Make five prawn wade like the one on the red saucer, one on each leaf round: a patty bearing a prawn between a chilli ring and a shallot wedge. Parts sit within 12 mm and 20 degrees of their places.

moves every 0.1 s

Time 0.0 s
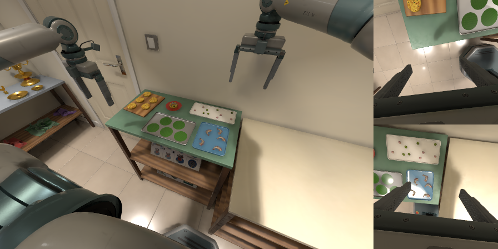C545 R562572381500600500592500460128e595517303 L398592377500600500592500460128e352537306

R501499498 L500499498
B501503501
B503510502
B506520504
B509531506
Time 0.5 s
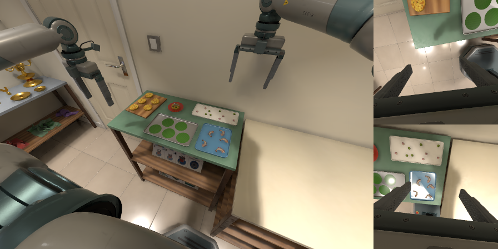C545 R562572382500600500592500460128e595518303 L398591377500600500592500460128e352537306

B512540508
B514547510
B515553511
B516557512
B517559512
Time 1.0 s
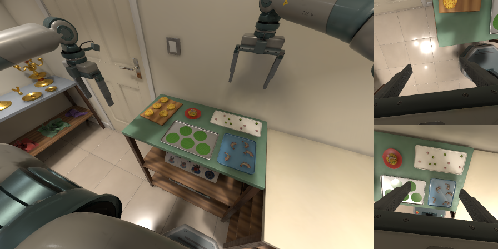C545 R562572381500600500592500460128e597517300 L398592377500600500592500460128e355537305

B517560513
R501499498 B516559513
B516556512
B515551510
B513544509
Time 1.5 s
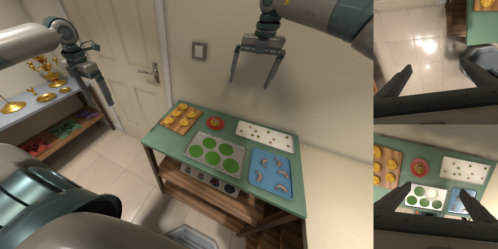C545 R563572381500600500592500460128e598517300 L399592377500600500592499460128e355537304

B510536508
B508528506
B505518504
B503508502
hold
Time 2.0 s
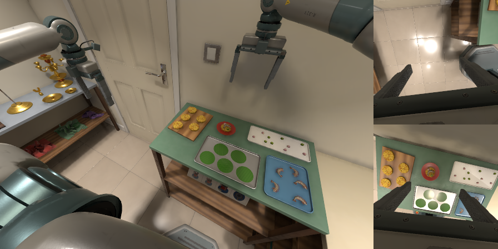C545 R563572381500600500592500460128e596517302 L399592376500600500592499460128e353537305

hold
hold
hold
hold
hold
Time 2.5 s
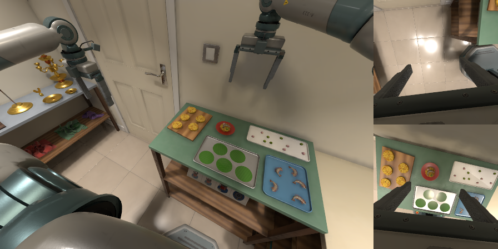C545 R562572381500600500592500460128e595517303 L398592377500600500592500460128e353537306

hold
hold
hold
hold
hold
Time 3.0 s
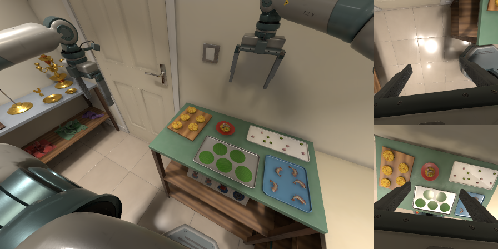C545 R562572381500600500592500460128e595517303 L398592377500600500592500460128e352537306

hold
hold
L500500497
L500502497500499499500
L500505497
L500507497499498498500e499503499
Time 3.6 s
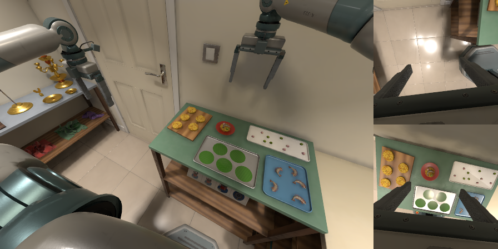C545 R562572381500600500592500460128e595517303 L398593377501600500592499461128e352539306

L501510496499498498500e499503499
L502512496499498497500e498506498
L503515496499498496500e498510499
L504517496499498496500e498515500
L506520496498497495500e498518500
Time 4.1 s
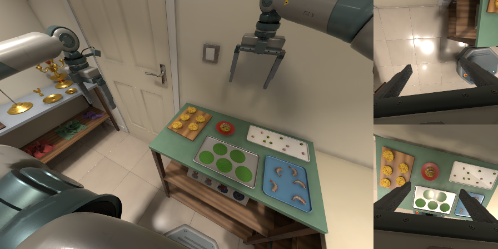C545 R562572381500600500592500460128e595517303 L399598376505600498593494463128e351542306

L508522496498497495500e499521502
L511524496497497495500e502524504
R501499498 L515525496497498495500e501528505
Re496500502 L519527496497499494500e503532508
L522527497498499494500e504532509
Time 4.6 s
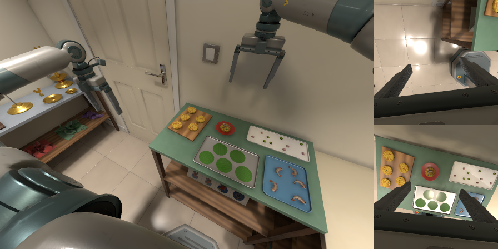C545 R563572381500600500592500460128e595517303 L403607376512599495593487467128e351551307

L527527498498500494500e506533511
L533528499497500493500e510535516
L537526501497501494500e513534519
L540525501497502494500e516532522
L544523502497503495500e519529525
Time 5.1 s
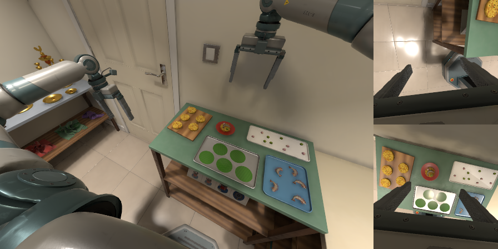C545 R563572381500600500592500460128e595517303 L416619376521597491592477467128e355562312

L547521502498504495500e520526525
L550518502498504496500e523523528
L552516502499505496500e525519529
L553513503499506497500e527514531
L554510503500507498500e529511532
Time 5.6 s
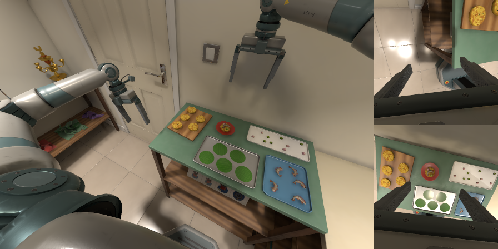C545 R563572381500600500592500460128e595517302 L436627378526596486588471462128e363570322

L554507502500507499500e531507533
L553504502501507500500e532503533
L551501502501507501500e533498533
L549499502502507502500e533494532
L546497502502507502500e534491531
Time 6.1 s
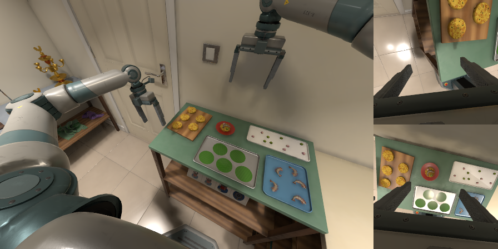C545 R562572381500600500592500460128e595517302 L456630379524596484584472454128e375571335

L543495502503508503500e533488529
L540494502504507504500e532484527
L536493502504507505500e534481527
L533491503505506505500e530479523
L529490503505506505500e529477521
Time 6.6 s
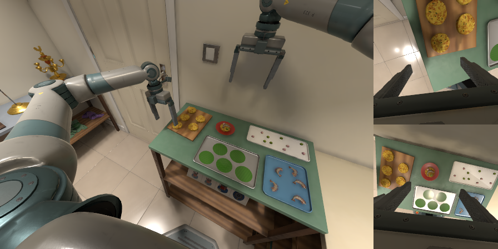C545 R562572381500600500592500460128e594517302 L472628381517598486580479445128e387564346

L525490504505506505500e529478519
L521490504505505506500e527475517
L518489504505504506500e526477515
L515489504505504506500e522477513
L513489504505503505500e521478510
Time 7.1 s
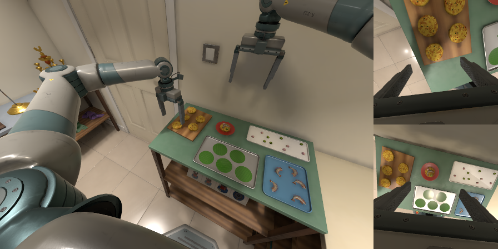C545 R562573381500600500592500460128e594517302 L480625383508599492578489438128e397555352

L510490504505503505500e517480508
L508491504505502504500e517480507
L506491504504502504500e515483506
L505492503503501503500e513487505
L504493502503501503500e511489504
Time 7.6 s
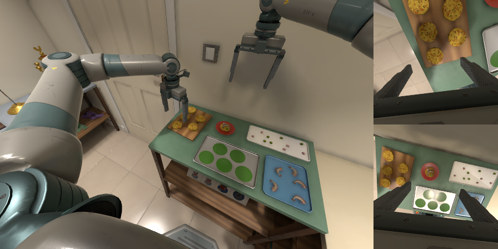C545 R562572381500600500592500460128e594517302 L483621385502600498576497435128e403547355

L502495501e509491503
hold
L501497500
hold
hold
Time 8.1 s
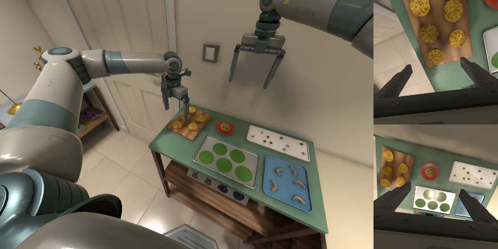C545 R562572381500600500592500460128e594517302 L484620386500600500576500435128e404544355

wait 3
L501498497
hold
hold
L501498498
hold
hold
R508509494500498500500 L501504499501501500500
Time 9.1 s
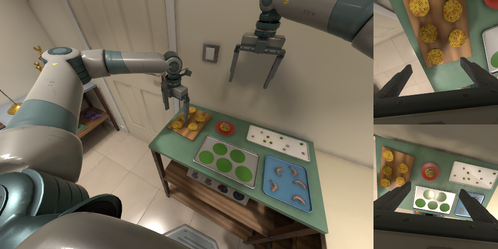C545 R562572381500600500592500460128e594517302 L484620385500600500576500435128e404544355

R517520489500496500500 L501510499
R530537482500493500500 L501519499
R540549477500491500460 L501525499500502501460
R547557473500489500460 L501530499500502501460
R549560471500488501460 L501530499500502500460
